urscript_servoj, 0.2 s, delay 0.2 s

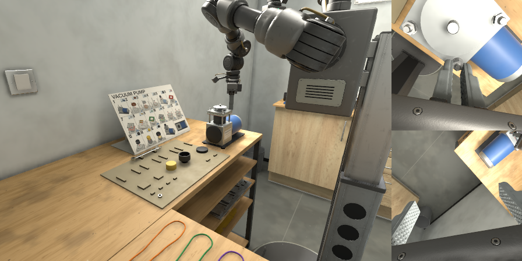R joints 169 38 -125 120 -83 60 -172, 337 -302 532, 0 0 -100, 53 85 1, 110. L joints 114 -16 -118 93 -54 21 46, 434 -84 192, 0 0 -100, 43 -90 0, 12. Torso joints 823. Base. Camera -8 886 444, 53 -78 -34, -83 -56 0
servoj([2.9546, 0.6564, -2.1803, 2.0928, -1.4504, 1.0466, -2.9982]) # right
rq_move(0) # right
servoj([1.9916, -0.2835, -2.0627, 1.6311, -0.9342, 0.3698, 0.8030]) # left
rq_move(227) # left
set_torso([0.823])
set_base([0.000, 0.000, 0.0000])

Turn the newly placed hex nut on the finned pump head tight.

servoj([2.9569, 0.6553, -2.1819, 2.0902, -1.4530, 1.0485, -3.0027]) # right
servoj([2.0213, -0.2865, -2.0988, 1.6517, -0.8815, 0.3815, -0.0443]) # left
rq_move(236) # left
set_torso([0.822])
set_base([0.000, 0.000, -0.0002])
